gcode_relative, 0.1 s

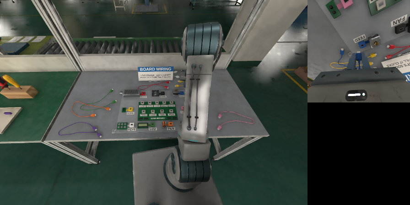R 574 -197 100, 18 -10 -98, 47 88 0, 16. Base. Camera -3 139 709, 60 -10 -79, -16 -99 0

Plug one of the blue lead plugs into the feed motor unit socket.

G91 G1 X0.3 Y3.1 Z-4.8 A-1.0 B-2.5 C2.8 S0.1
